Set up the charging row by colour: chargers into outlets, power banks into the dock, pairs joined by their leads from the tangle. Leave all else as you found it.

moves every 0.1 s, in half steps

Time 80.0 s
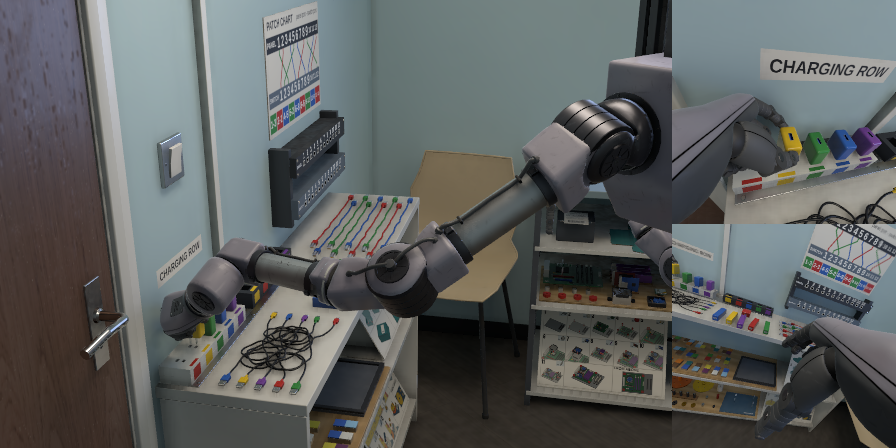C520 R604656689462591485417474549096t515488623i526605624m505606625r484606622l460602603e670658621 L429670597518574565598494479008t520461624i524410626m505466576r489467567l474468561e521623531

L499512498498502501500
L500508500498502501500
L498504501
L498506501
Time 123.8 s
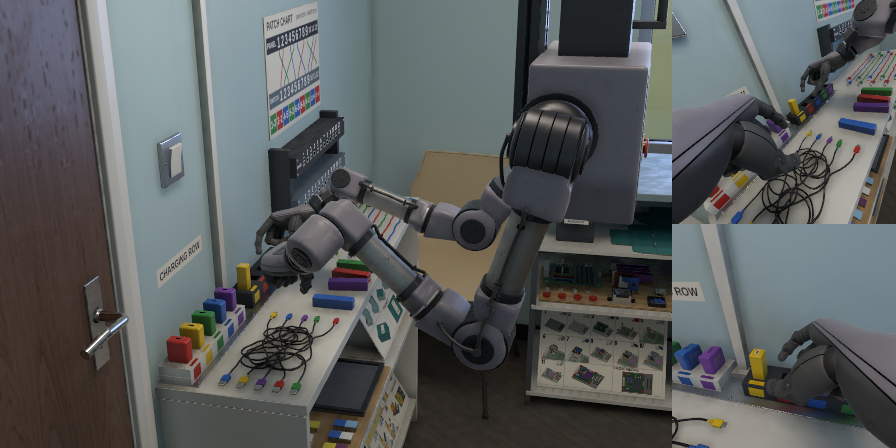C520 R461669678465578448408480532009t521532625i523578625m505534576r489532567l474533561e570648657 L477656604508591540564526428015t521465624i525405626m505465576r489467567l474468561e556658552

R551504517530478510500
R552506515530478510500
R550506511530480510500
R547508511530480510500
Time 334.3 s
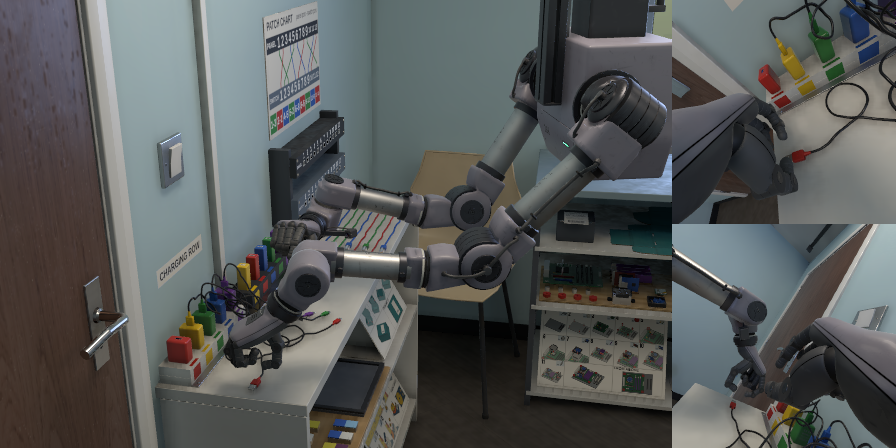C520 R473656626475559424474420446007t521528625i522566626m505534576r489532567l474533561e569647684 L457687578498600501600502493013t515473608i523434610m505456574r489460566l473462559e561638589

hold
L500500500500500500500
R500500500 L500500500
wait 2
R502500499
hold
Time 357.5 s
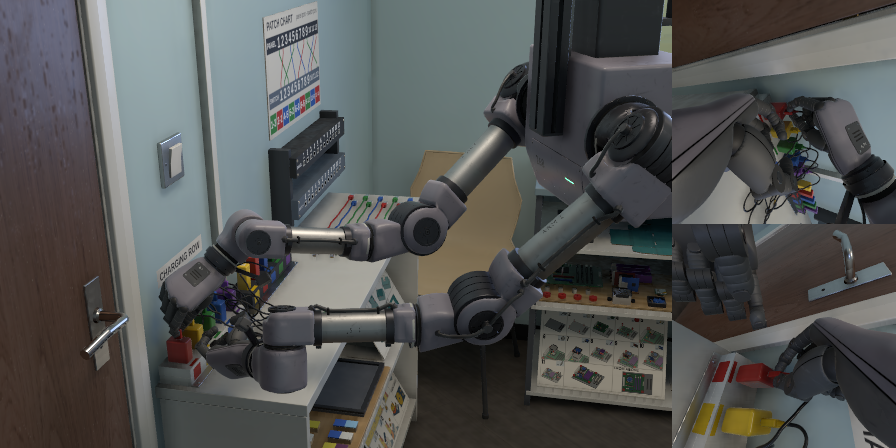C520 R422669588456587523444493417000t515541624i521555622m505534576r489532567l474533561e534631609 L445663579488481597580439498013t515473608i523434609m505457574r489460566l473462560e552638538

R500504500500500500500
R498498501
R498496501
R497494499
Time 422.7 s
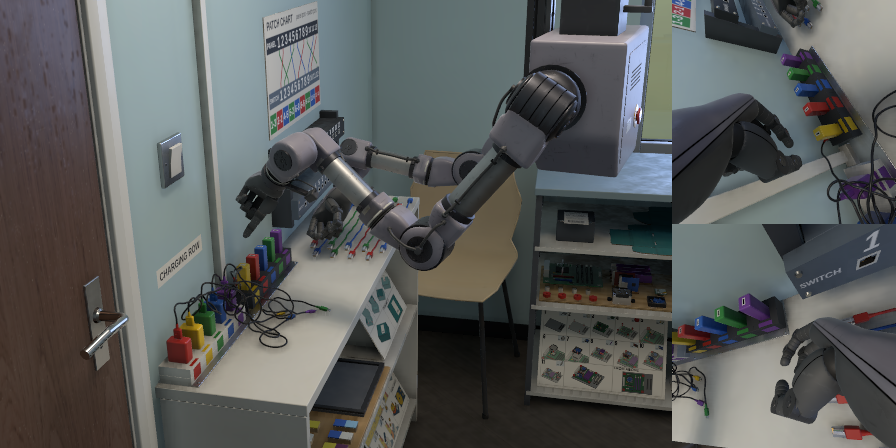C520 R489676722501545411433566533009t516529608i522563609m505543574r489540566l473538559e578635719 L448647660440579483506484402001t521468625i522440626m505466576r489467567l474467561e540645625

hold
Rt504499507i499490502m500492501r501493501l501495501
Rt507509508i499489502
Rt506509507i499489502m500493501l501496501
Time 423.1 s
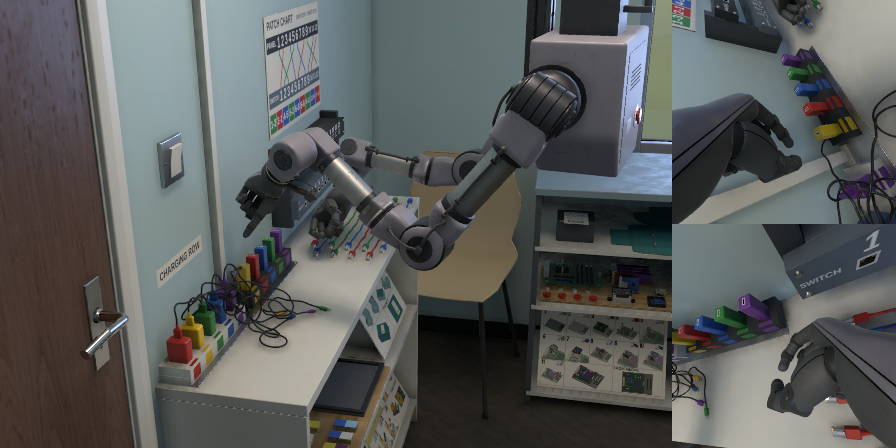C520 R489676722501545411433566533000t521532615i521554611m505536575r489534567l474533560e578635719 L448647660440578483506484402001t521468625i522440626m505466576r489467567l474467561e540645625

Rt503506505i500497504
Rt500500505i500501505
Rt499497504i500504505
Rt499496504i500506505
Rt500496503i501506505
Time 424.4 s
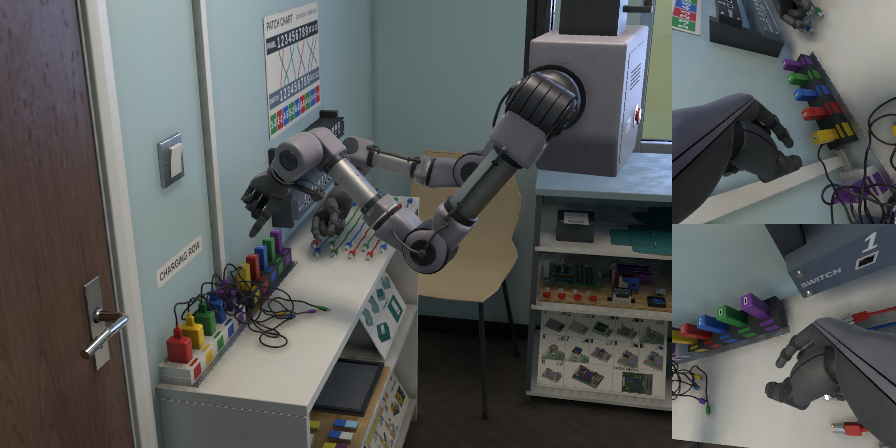C520 R490675721501546411433566533008t521528625i522566625m505534576r489533567l474533561e580636717 L453647659443580485508487401001t521468625i522440626m505466576r489467567l474467561e543647624

R524484485 L587498488516492485500
R524484490 L590498489516492485500
R524486490 L585498489515492486500
R521486492 L575498491513492487500
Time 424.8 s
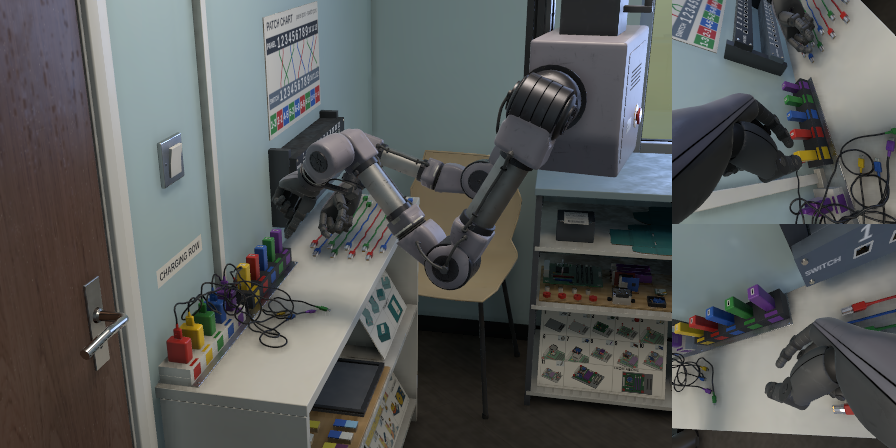C520 R494672719500546411433566534008t521528625i522566625m505534576r489533567l474533561e583640713 L469647657450586491512496401001t521468625i522440626m505466576r489467567l474467561e554653619

R518488491 L558496492511494491500
R511492495 L532498494506496494500
L511500498
hold
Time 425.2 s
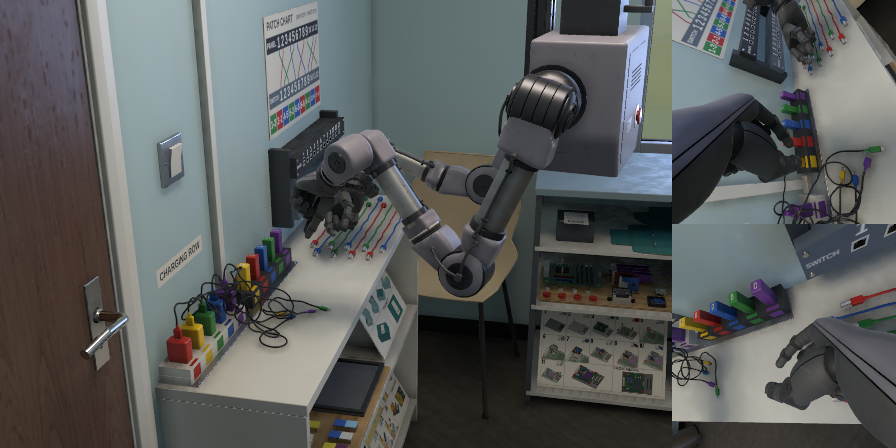C520 R498670717501546411433566533008t521528625i522566625m505534576r489533567l474533561e585642711 L480646656455589494516502401001t521468625i522440626m505466576r489467567l474467561e559656617

hold
B500501501
B500506508
B499516520
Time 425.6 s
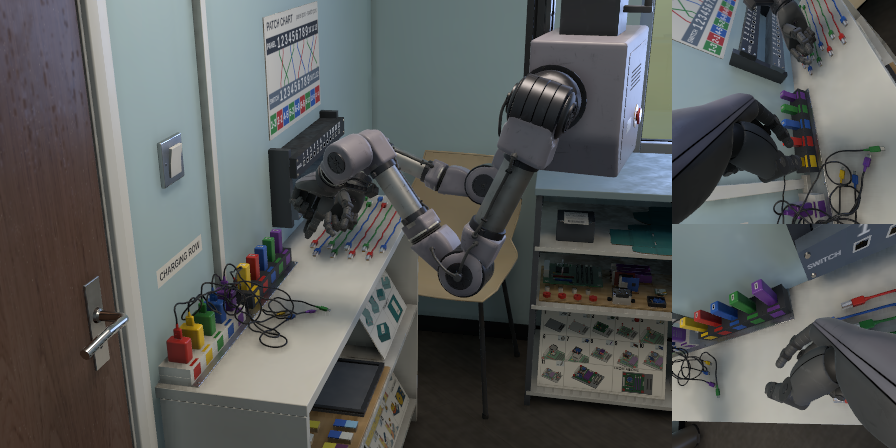C520 R497670716501546411433566533008t521528625i522566625m505534576r489533567l474533561e584642711 L479646655456589494517502401001t521468625i522440626m505466576r489467567l474467561e558655616

B497528535
L496498490500500500500 B496540549
B495549561
B494554568
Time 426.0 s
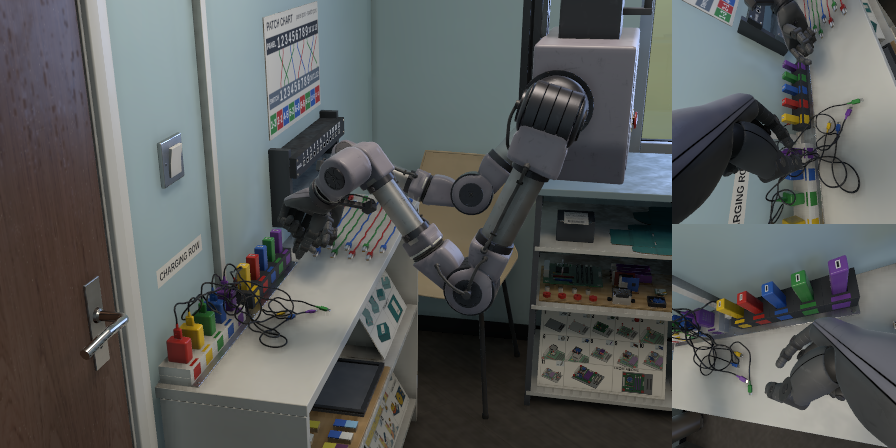C520 R486670690511545412430566525008t521528625i522566625m505534576r489533567l474533561e572642691 L475646627457589489528502404001t521468625i522440626m505466576r489467567l474467561e559655593

B493558573
L503502501 B493560576
B493558574
B494553568
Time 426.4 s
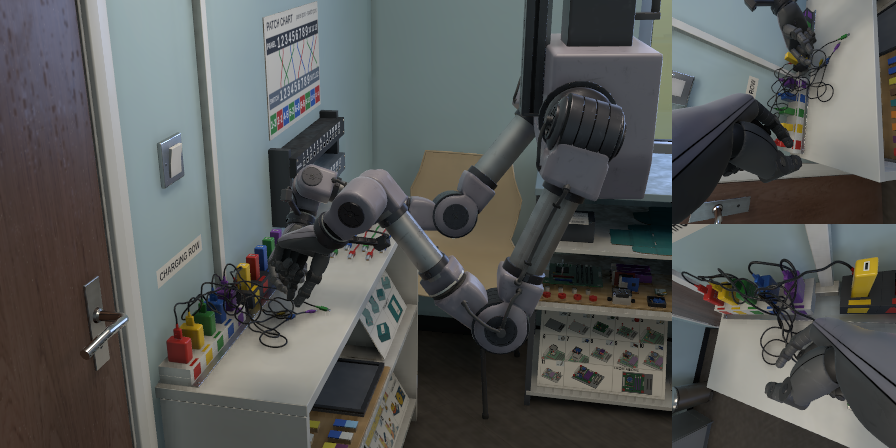C520 R473669629532545417426566507008t521528625i522566625m505534576r489533567l474533561e557642655 L477646565460589479550502413001t521468625i522440626m505466576r489467567l474467561e565656556

B495547559
B496540550
B497529537
B498517523
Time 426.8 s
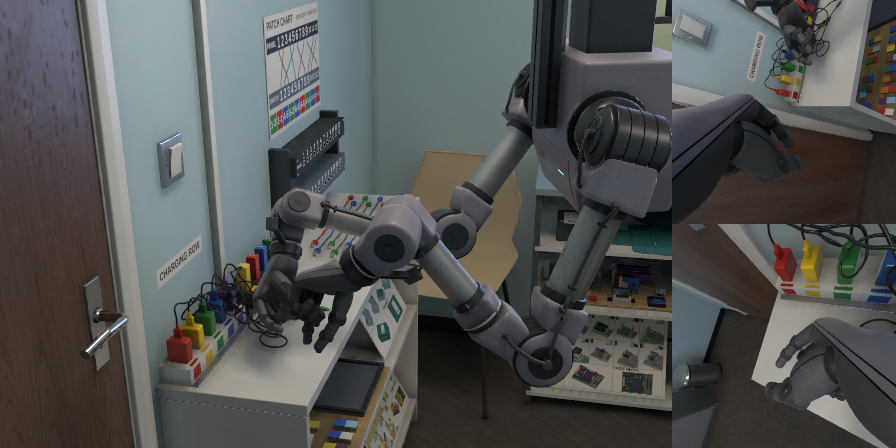C520 R472670590544545423425566496008t521528625i522566625m505534576r489533567l474533561e551642629 L486646528464589473562502422001t521468625i522440626m505466576r489467567l474467561e575656533

R499500510
hold
hold
hold
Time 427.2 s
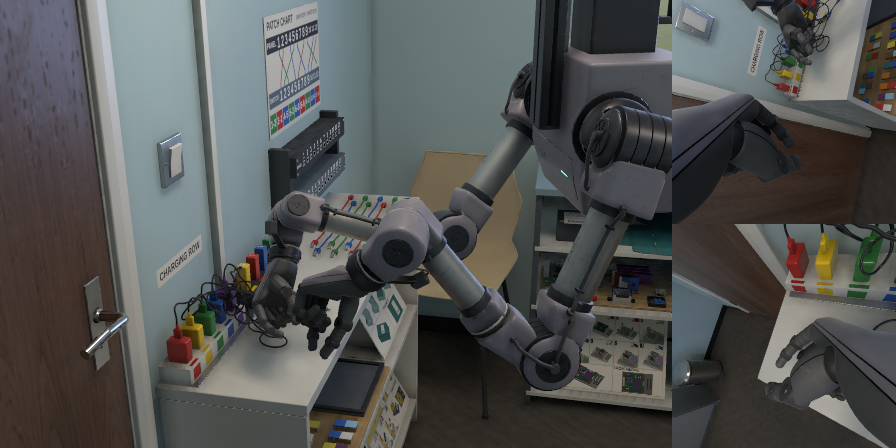C520 R473670588545546423425566495008t521528625i522566625m505534576r489533567l474533561e551642627 L488646526464590473563502423001t521468625i522440626m505466576r489467567l474467561e576656531

hold
hold
hold
R494498513504500510500 L500502507504498500500
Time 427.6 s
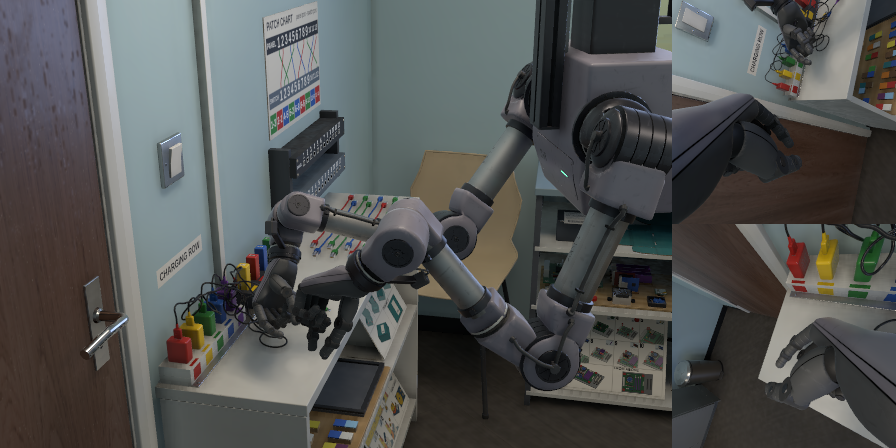C520 R473670588545545423425566495008t521528625i522566625m505534576r489533567l474533561e551642627 L488646526464589473564502423001t521468625i522440626m505466576r489467567l474467561e576655531

R488496526508500521500 L500504512508496497500
R487494539513500528500 L501506516511496495500
R487492546516500530500 L502508518514494496500
R484488550519500533500 L501508521517494494500
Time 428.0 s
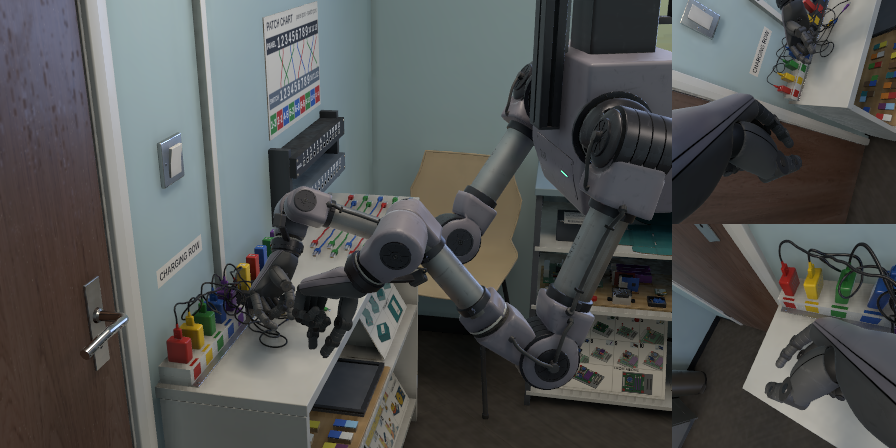C520 R469669595536559428414552500008t521528625i522566625m505534576r489533567l474533561e554644628 L488648529468592479566506425001t521468625i522440626m505466576r489467567l474467561e576656533

R487486551517500532500 L503508524517494494500
R486486553520500532500 L502508525517492494500
R487486555520500532500 L502510525517492494500
R489486554520502532500 L502510525519492493500
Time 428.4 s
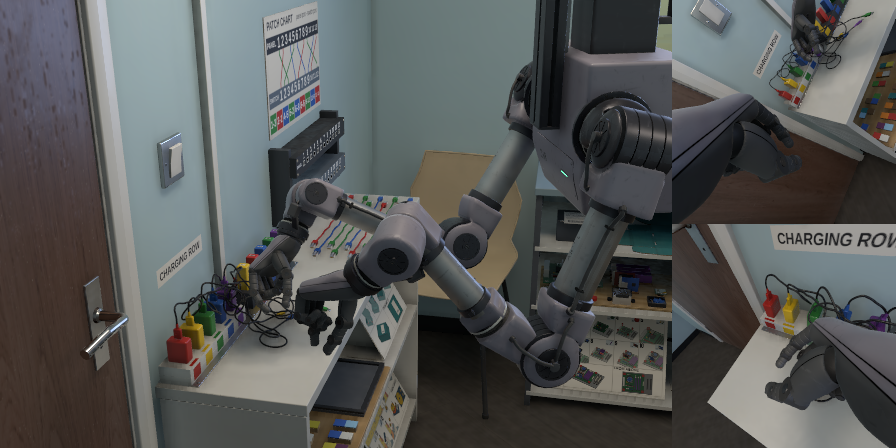C520 R466667605522574436406533506008t521528625i522566625m505534576r489533567l474533561e558647630 L488649534472595488570512430001t521468625i522440626m505466576r489467567l474467561e577656535

R489484554520502532500 L502508525519492493500
R489486554522500531500 L502508525517492494500
R488486557522500531500 L502508525517494494500
R490486556521502529500 L503508524519494493500
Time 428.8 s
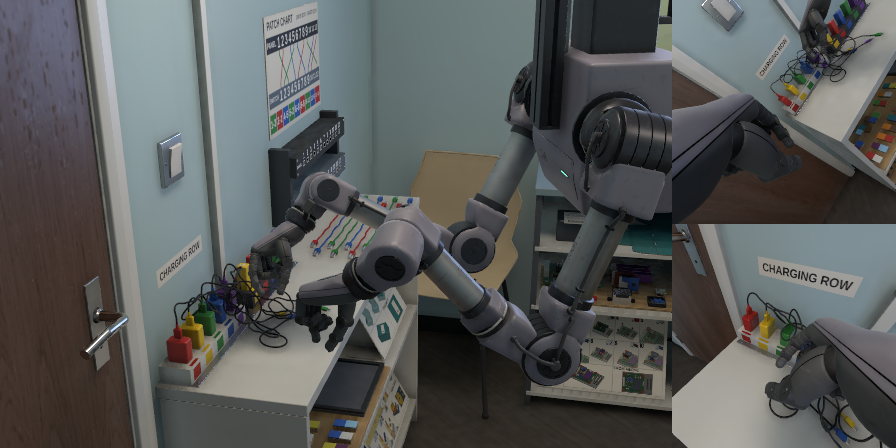C520 R463664618502586449401508509008t521528625i522566625m505534576r489533567l474533561e562650632 L489651540477597500575517436001t521468625i522440626m505466576r489467567l474467561e578657537

R490484556521502529500 L503508524519492493500
R490484556522500531500 L502508525517492494500
R490484556522500531500 L503508527517492494500
R491486553520500532500 L503508527519492493500
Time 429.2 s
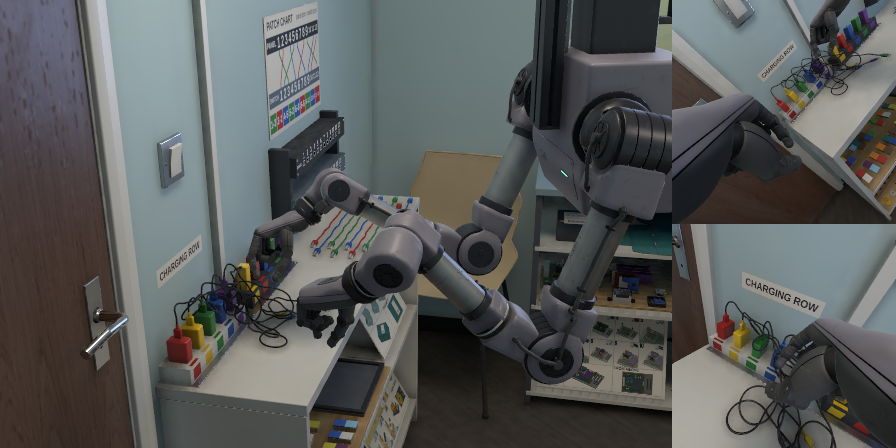C520 R460660632480591464402482509008t521528625i522566625m505534576r489533567l474533561e567653637 L490653546482598513579522443001t521468625i522440626m505466576r489467567l474467561e580657539

R491486553520500532500 L503508524519494493500
R491486550520500532500 L503508524517494494500
R491484550522500531500 L502508525517492494500
R492484548522500531500 L502508525517492494500
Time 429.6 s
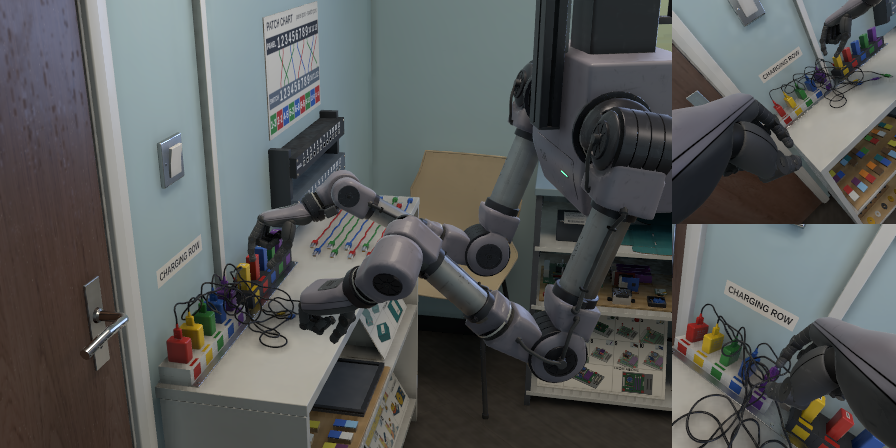C520 R457657643459588478409459504008t521528625i522566625m505534576r489533567l474533561e572656644 L490655552486596525583525451001t521468625i522440626m505466576r489467567l474467561e582658542

R493482545522500531500 L502508522517494494500
R493484542521500529500 L502506518515494493500
R490492537520500528500 L502504515513494494500
R481508526516500521500 L502504515511496495500
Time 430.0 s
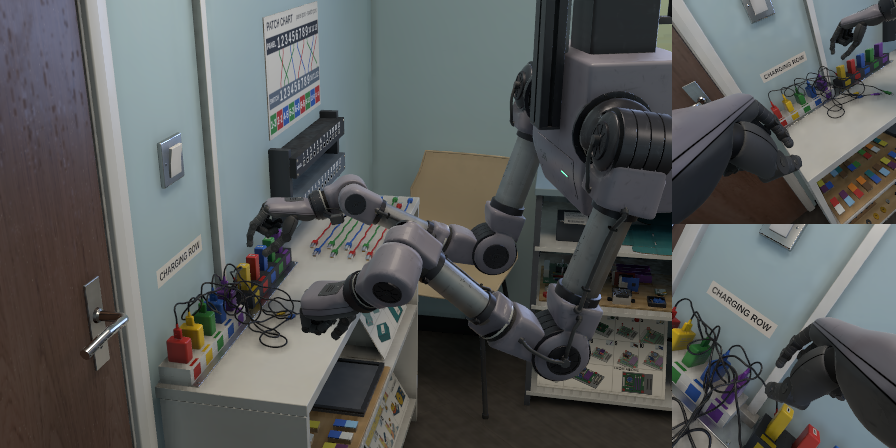C520 R454654653440580491420440496008t521528625i522566625m505534576r489533567l474533561e577658650 L491656556489593535587526458001t521468625i522440626m505466576r489467567l474467561e584658543

R474524514510500512500 L503504512510496496500
R479520504 L500502507
hold
R500502500 L500500500500500500500
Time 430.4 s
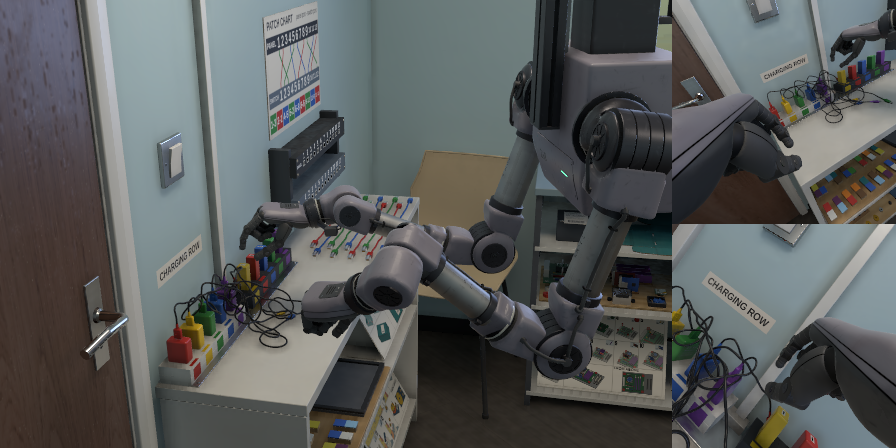C520 R450657655436577494424436493008t521528625i522566625m505534576r489533567l474533561e576658651 L491656558490592539588526460001t521468625i522440626m505466576r489467567l474467561e585658545

hold
hold
hold
R491510496
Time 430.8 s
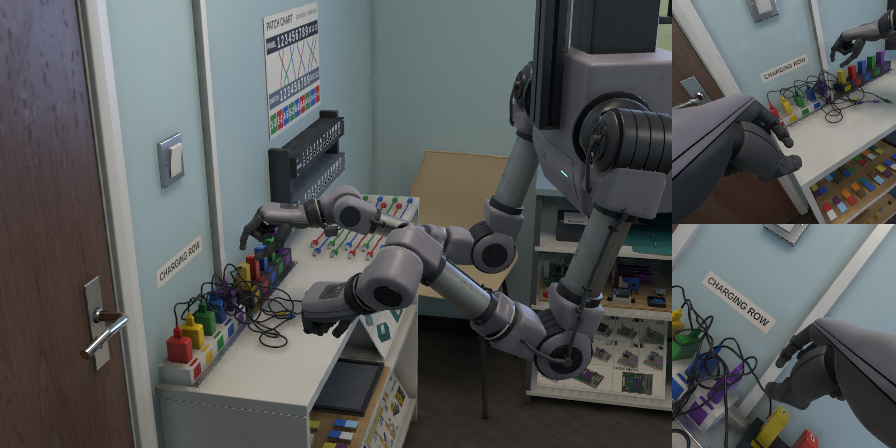C520 R450657655436577494424436493008t521528625i522566625m505534576r489533567l474533561e577658651 L491656558490592539588526460001t521468625i522440626m505466576r489467567l474467561e585658544

R480522494
R475528494
R475526494
R478526495
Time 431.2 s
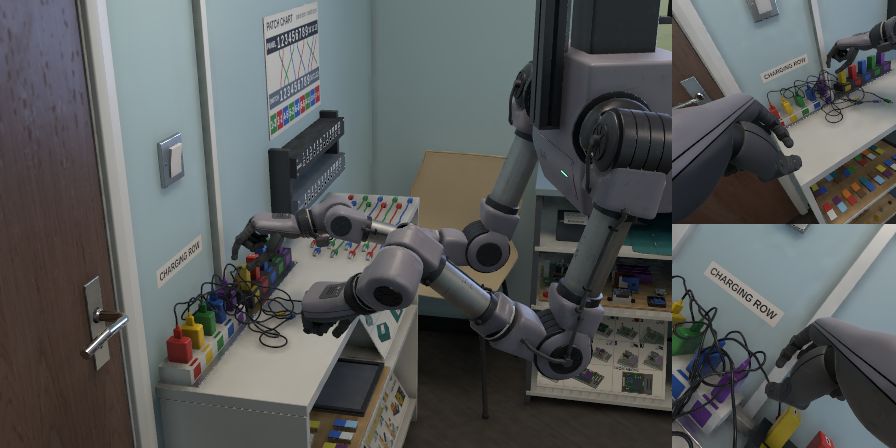C520 R445663653436577494424436493008t521528625i522566625m505534576r489533567l474533561e573657650 L491656558490592539588526460001t521468625i522440626m505466576r489467567l474467561e585658544

R478526495
R481522496
R483518496
R489514497
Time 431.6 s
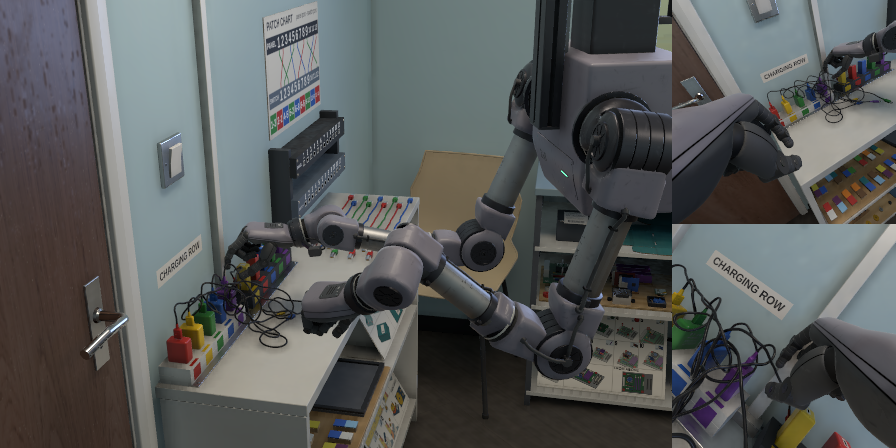C520 R442667653436577494424436493008t521528625i522566625m505534576r489533567l474533561e570656649 L491656558490592539588526460001t521468625i522440626m505466576r489467567l474467561e585658544

R493510500
hold
hold
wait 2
Rt499508500i499493500
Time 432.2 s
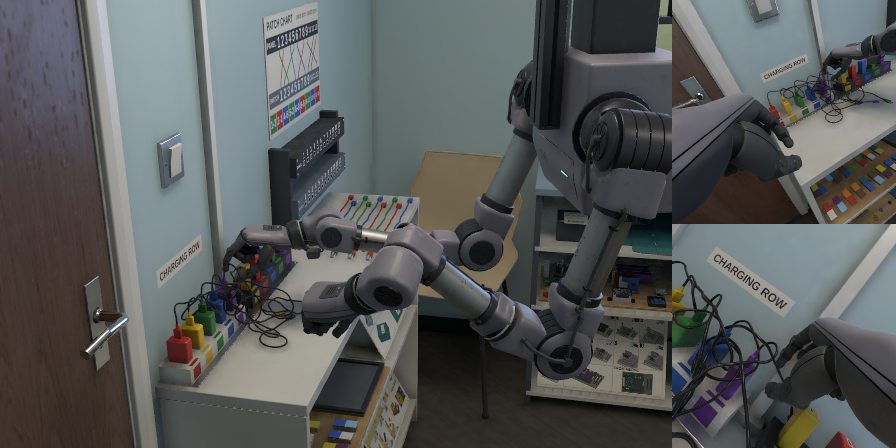C520 R441668653436577494424436493007t521528625i522566625m505534576r489533567l474533561e570655649 L491656558490592539588526460001t521468625i522440626m505466576r489467567l474467561e585658544

Rt500515499i498477491
Ri498477491
Ri499484491
Ri499491494
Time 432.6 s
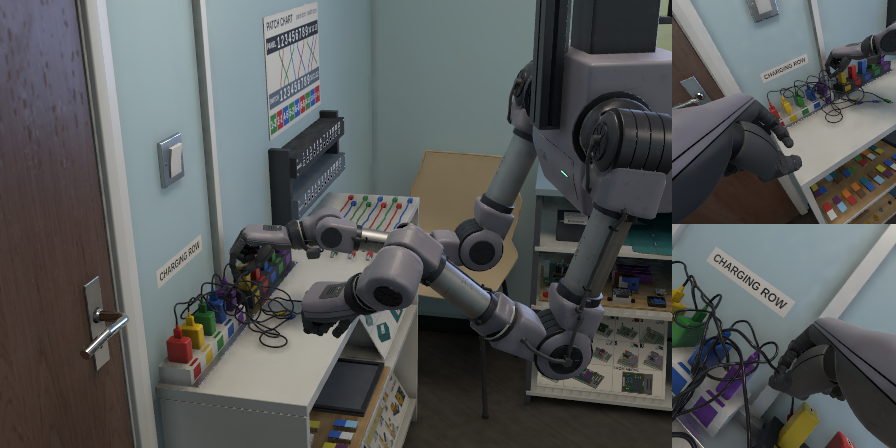C520 R441668653436577494424436493000t521538625i521547619m505534576r489533567l474533561e570655649 L491656558490592539588526460001t521468625i522440626m505466576r489467567l474467561e585658544

hold
hold
hold
hold
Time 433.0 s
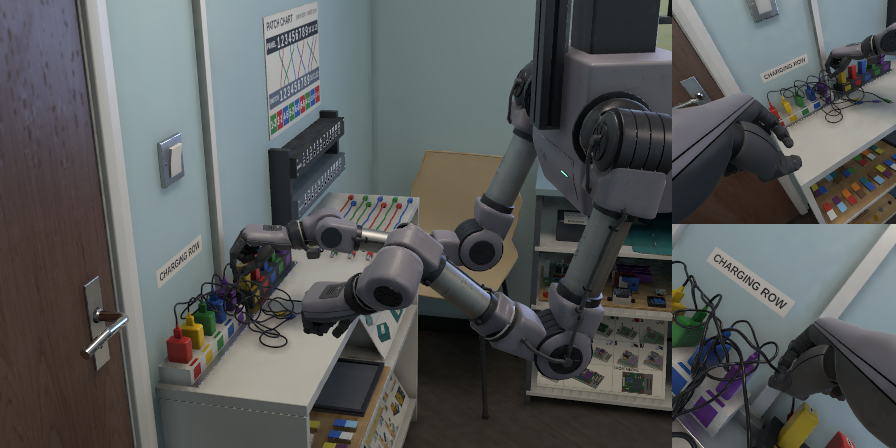C520 R441668653436577494424436493000t521538625i521546618m505534576r489533567l474533561e570655649 L491656558490592539588526460001t521468625i522440626m505466576r489467567l474467561e585658544

hold
hold
hold
hold
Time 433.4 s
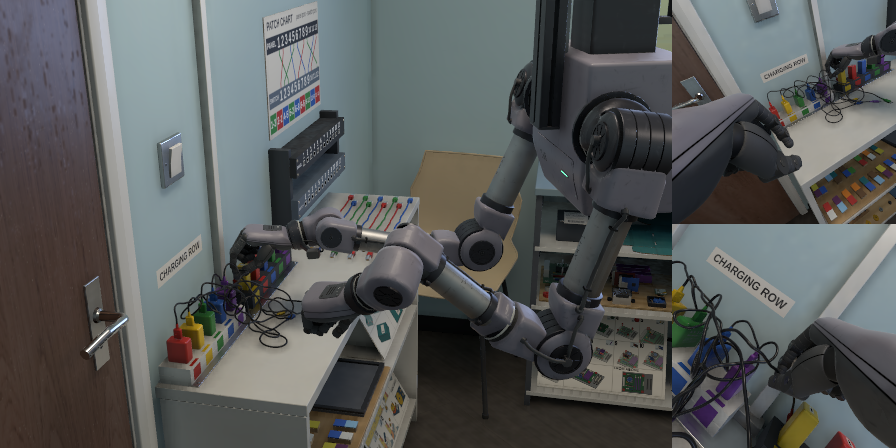C520 R441668653436577494424436493000t521538625i521546618m505534576r489533567l474533561e570655649 L491656558490592539588526460001t521468625i522440626m505466576r489467567l474467561e585658544

hold
hold
R502488496
R505476492
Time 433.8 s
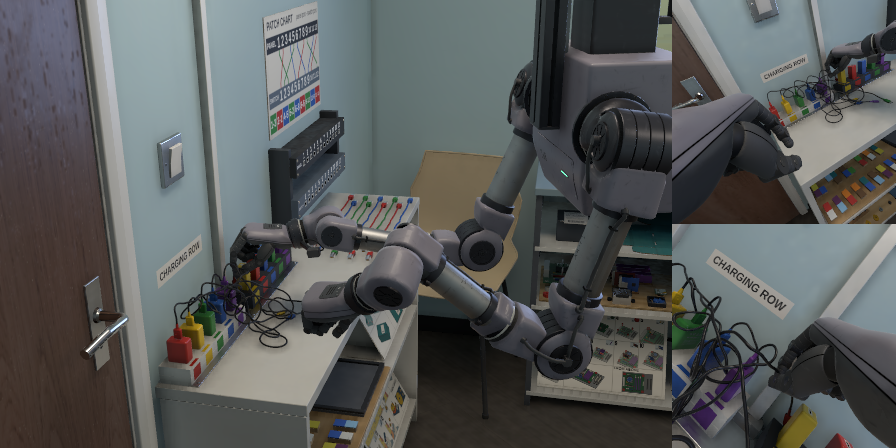C520 R441666652436577494424436493000t521538625i521546618m505534576r489533567l474533561e570655649 L491656558490592539588526460001t521468625i522440626m505466576r489467567l474467561e585658544

R504470491
R505470490
R512474493
R519478497
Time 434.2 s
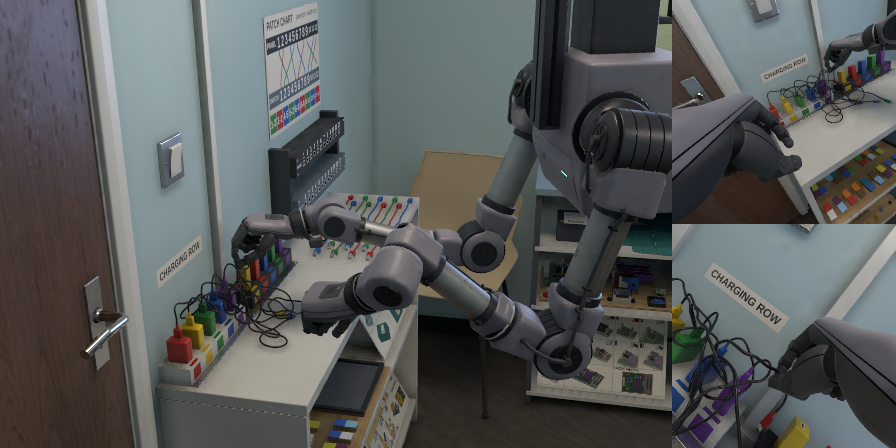C520 R443661650436577494424436493000t521538625i521546618m505534576r489533567l474533561e570656647 L491656558490592539588526460001t521468625i522440626m505466576r489467567l474467561e585658544

R525482498
R524484497
R521484496
R522484498
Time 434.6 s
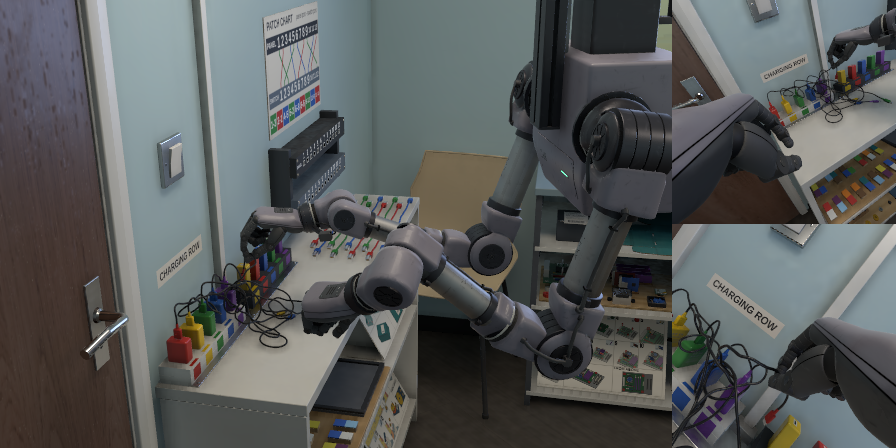C520 R448657650436577494424436493000t521538625i521546618m505534576r489533567l474533561e574657646 L491656558490592539588526460001t521468625i522440626m505466576r489467567l474467561e585658544

R526488500
R533496503
R534498505
R534498505
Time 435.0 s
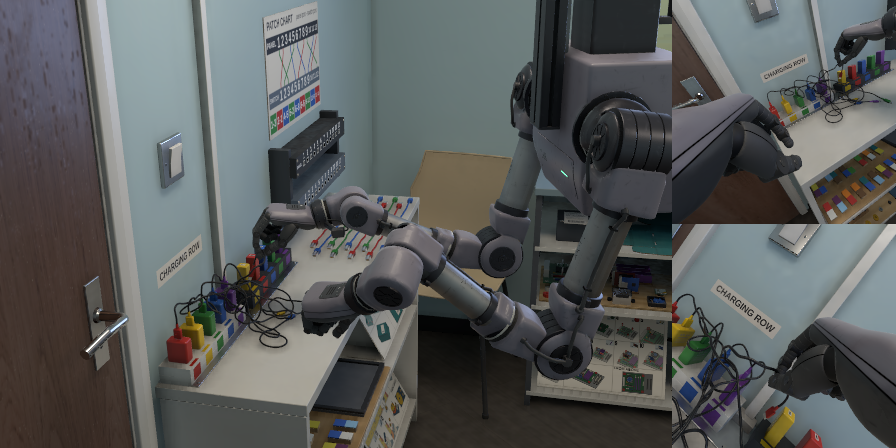C520 R455656651436577494424436493000t521538625i521546618m505534576r489533567l474533561e579658646 L491656558490592539588526460001t521468625i522440626m505466576r489467567l474467561e585658544

R533498503
R531498504
R518500503
R506498501
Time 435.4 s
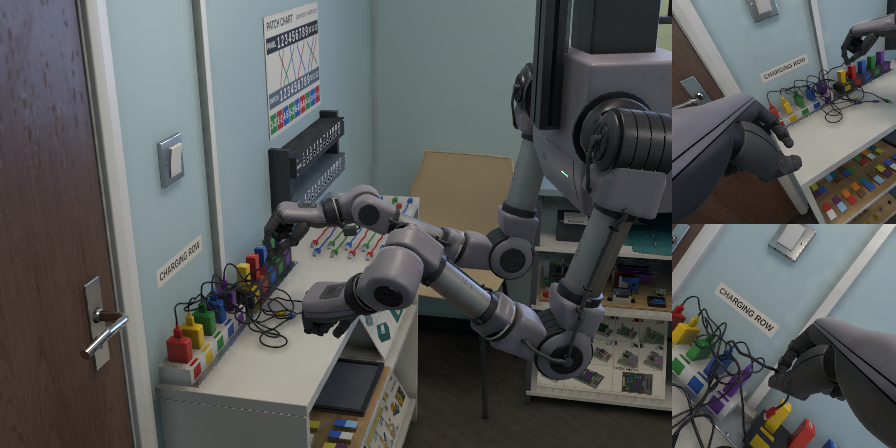C520 R460656651436577494424436493000t521538625i521546618m505534576r489533567l474533561e585660647 L491656558490592539588526460001t521468625i522440626m505466576r489467567l474467561e585658544

hold
R500500500
hold
hold
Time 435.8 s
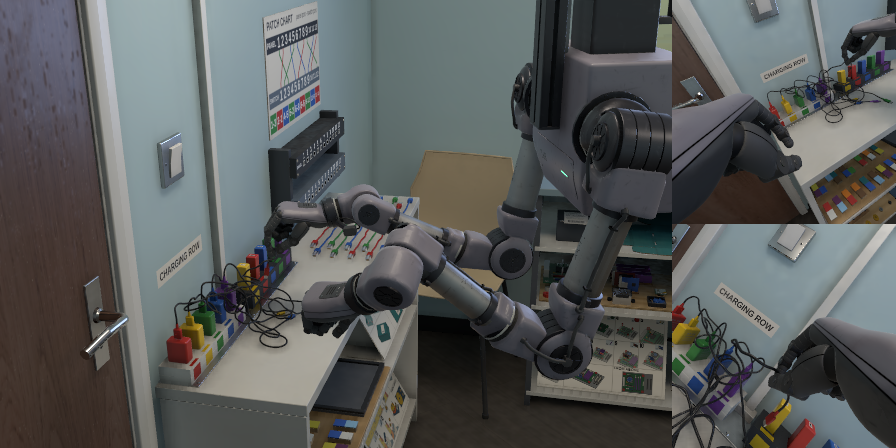C520 R460655651436577494424436493000t521538625i521546618m505534576r489533567l474533561e585660647 L491656558490592539588526460001t521468625i522440626m505466576r489467567l474467561e585658544

hold
R501502502
hold
hold
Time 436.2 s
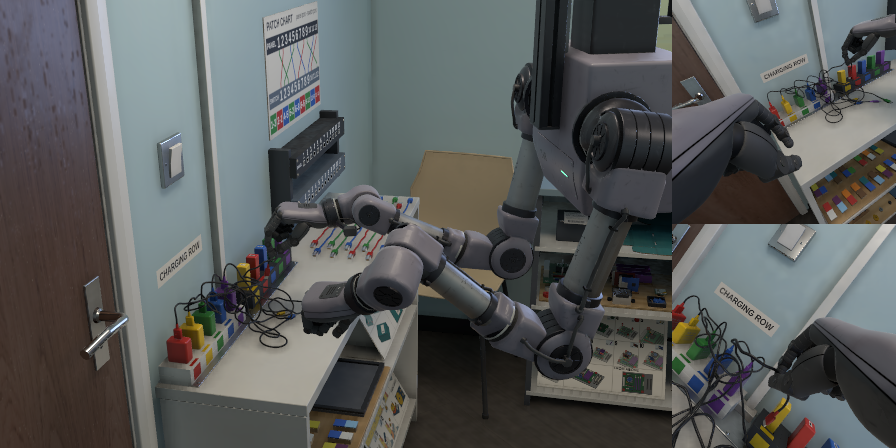C520 R460656651436577494424436493000t521538625i521546618m505534576r489533567l474533561e585660647 L491656558490592539588526460001t521468625i522440626m505466576r489467567l474467561e585658544

hold
R511502514498512501500
R523506528498522501500
R530508536500528500500
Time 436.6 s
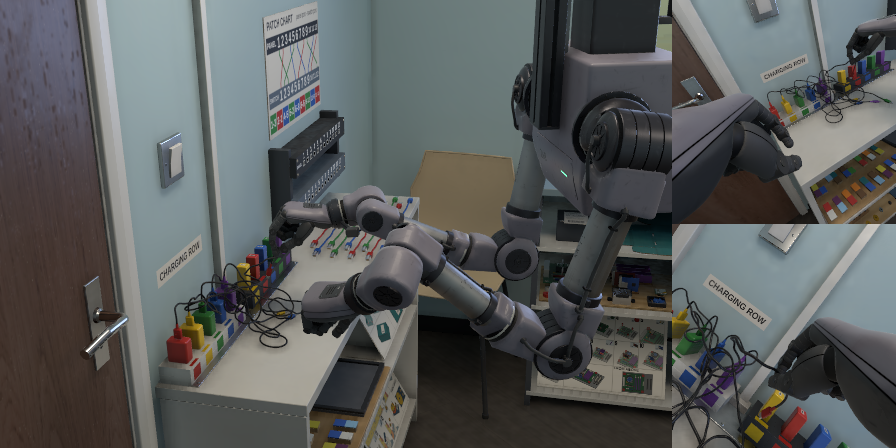C520 R463657656436577500423436501000t521538625i521546618m505534576r489533567l474533561e588660646 L491656558490592539588526460001t521468625i522440626m505466576r489467567l474467561e585658544

R530508536500530500500
R527508535500530500500
R527510535502528499500
R526516538502530499500
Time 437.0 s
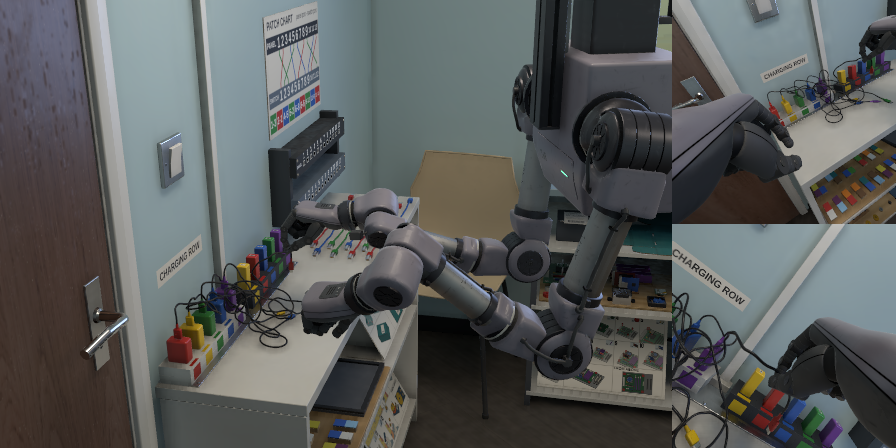C520 R468658663437577512425436515000t521538625i521546618m505534576r489533567l474533561e593661644 L491656558490592539588526460001t521468625i522440626m505466576r489467567l474467561e585658544

R524526542501532502500
R522530543501532502500
R525532543500532500500
R523530544500532500500
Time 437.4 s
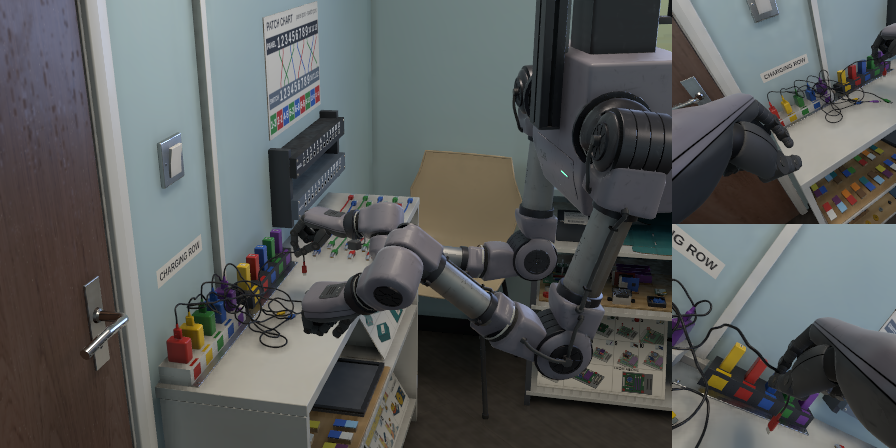C520 R474664672441577526430436532000t521538625i521546618m505534576r489533567l474533561e597661647 L491656558490592539588526460001t521468625i522440626m505466576r489467567l474467561e585658544

R523530544500532500500
R517530534500524500500
R510528524500514500500
R507528519500510500500
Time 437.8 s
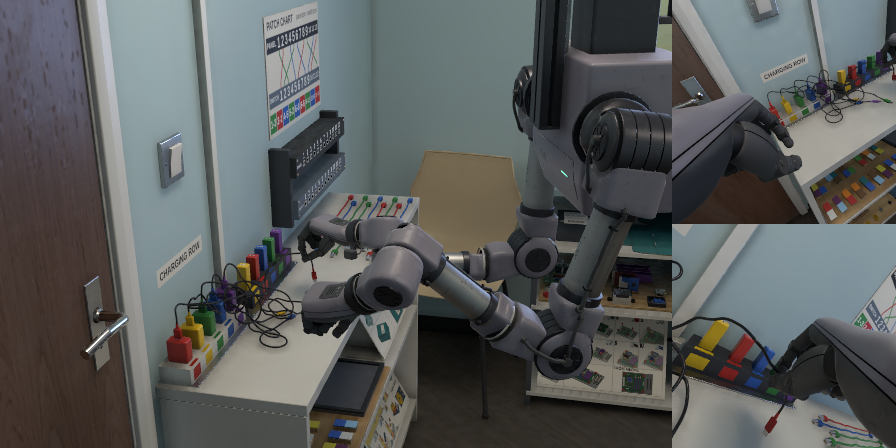C520 R478671680447577536437436544000t521538625i520546618m505534576r489533567l474533561e599661651 L491656558490592539588526460001t521468625i522440626m505466576r489467567l474467561e585658544

R508528516500508500500
R505526504500506500500
R501524490
R500524481
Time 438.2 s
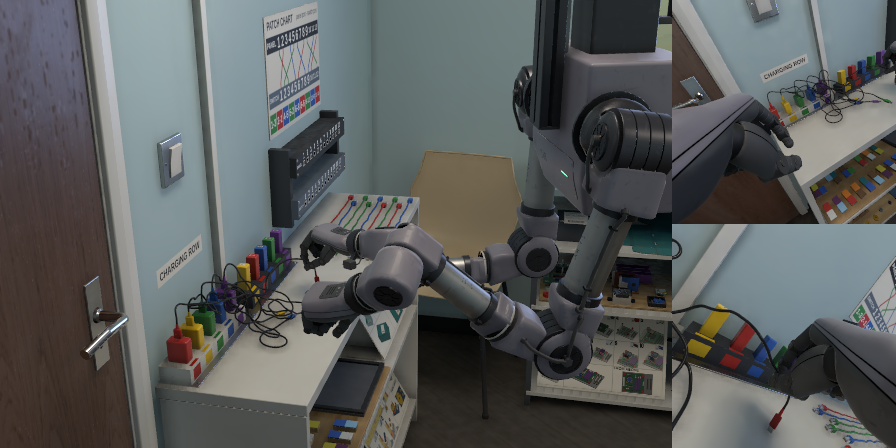C520 R479676680448577538439436546000t521538625i521546618m505534576r489533567l474533561e599661652 L491656558490592539588526460001t521468625i522440626m505466576r489467567l474467561e585658544

R500522481
R500522481
R497520481
R497520481
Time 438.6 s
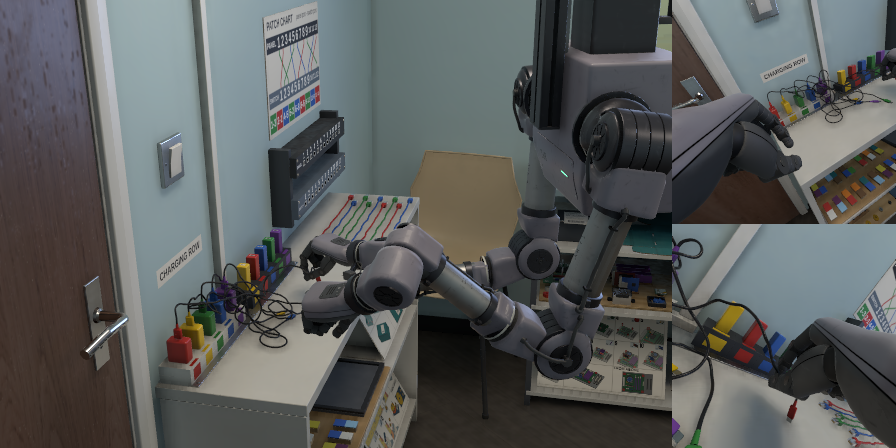C520 R478681676448577538439436546000t521538625i521546618m505534576r489533567l474533561e599661649 L491656558490592539588526460001t521468625i522440626m505466576r489467567l474467561e585658544

R497518481
R498520482
R498518482
R500512488
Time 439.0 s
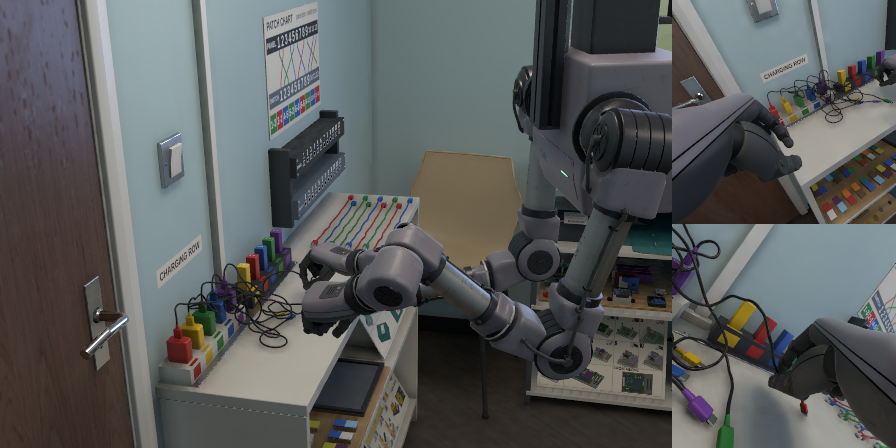C520 R478685673448577538439436546000t521538625i520546618m505534576r489533567l474533561e599661646 L491656558490592539588526460001t521468625i522440626m505466576r489467567l474467561e585658544

R500504496
hold
hold
hold
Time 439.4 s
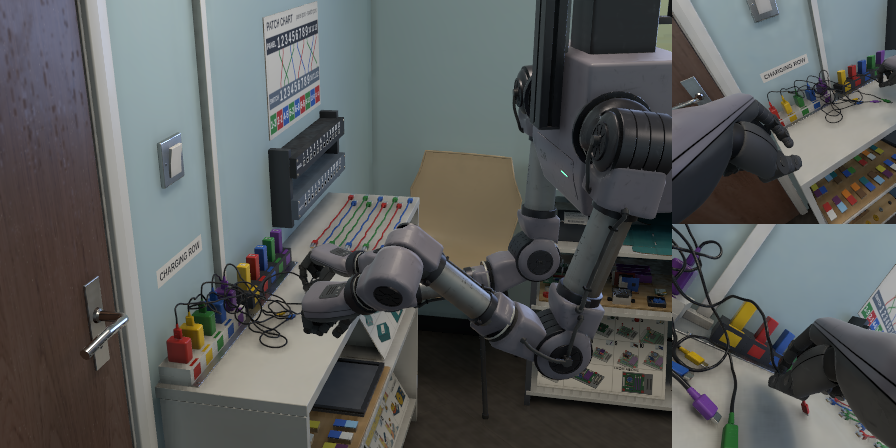C520 R478685672448577538439436546000t521538625i520546618m505534576r489533567l474533561e599661646 L491656558490592539588526460001t521468625i522440626m505466576r489467567l474467561e585658544

hold
hold
hold
hold
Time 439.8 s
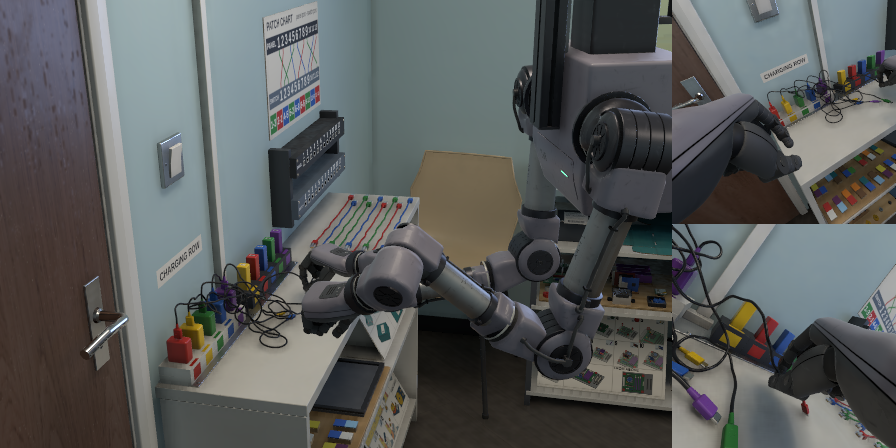C520 R478685672448577538439436546000t521538625i520546618m505534576r489533567l474533561e599661646 L491656558490592539588526460001t521468625i522440626m505466576r489467567l474467561e585658544

hold
hold
Rt500498500i500497500
Rt500488500i502521508
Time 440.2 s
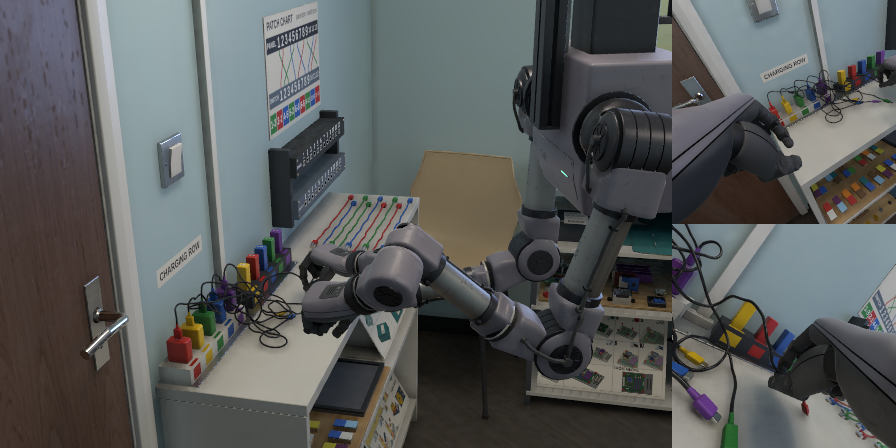C520 R478685672448577538439436546000t521536625i520546619m505534576r489533567l474533561e599661646 L491656558490592539588526460001t521468625i522440626m505466576r489467567l474467561e585658544

Ri502521507
Ri501519504
Ri501516501
hold
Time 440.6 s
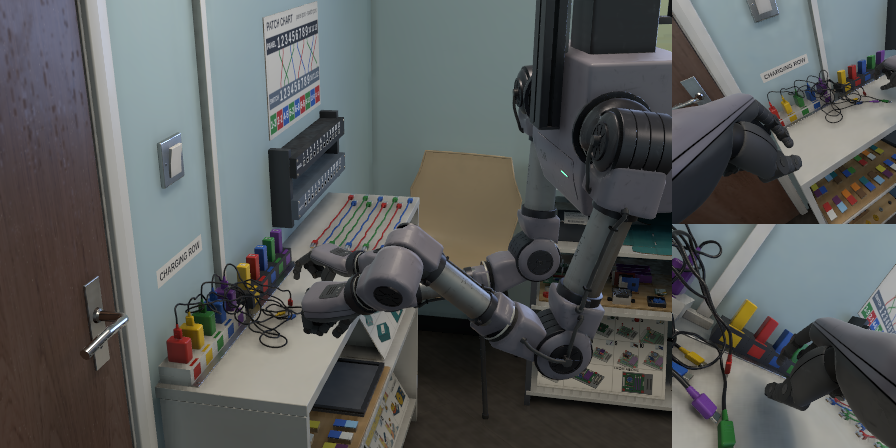C520 R478685672448577538439436546012t521526625i523573625m505534576r489533567l474533561e599661646 L491656558490592539588526460001t521468625i522440626m505466576r489467567l474467561e585658544

hold
Rt500499500
hold
hold
